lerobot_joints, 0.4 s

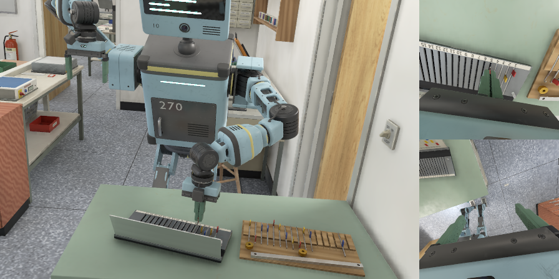R joints 19 134 33 117 137 -86 42, 365 -293 1171, 0 0 -100, 0 -100 0, 110. L joints 108 26 -100 84 -96 75 -130, 552 135 804, 1 0 -100, 16 99 0, 2. Torso joints 408. Base. Camera 1640 227 1477, -93 -7 -35, -10 99 8
{"right_j1.pos": 18.8, "right_j2.pos": 133.6, "right_j3.pos": 32.8, "right_j4.pos": 117.0, "right_j5.pos": 137.4, "right_j6.pos": -86.3, "right_j7.pos": 41.5, "right_grip.pos": 100, "left_j1.pos": 108.4, "left_j2.pos": 26.4, "left_j3.pos": -100.1, "left_j4.pos": 83.7, "left_j5.pos": -96.0, "left_j6.pos": 75.3, "left_j7.pos": -130.3, "left_grip.pos": 1, "t1.pos": 408.3, "forward.pos": 0.0, "left.pos": 0.0, "turn_left.pos": 0.0}

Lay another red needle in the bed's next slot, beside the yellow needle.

{"right_j1.pos": 18.8, "right_j2.pos": 133.6, "right_j3.pos": 32.8, "right_j4.pos": 117.0, "right_j5.pos": 137.4, "right_j6.pos": -86.3, "right_j7.pos": 41.5, "right_grip.pos": 100, "left_j1.pos": 107.7, "left_j2.pos": 26.9, "left_j3.pos": -100.5, "left_j4.pos": 84.8, "left_j5.pos": -98.3, "left_j6.pos": 73.4, "left_j7.pos": -129.0, "left_grip.pos": 0, "t1.pos": 408.4, "forward.pos": 0.0, "left.pos": 0.0, "turn_left.pos": 0.0}
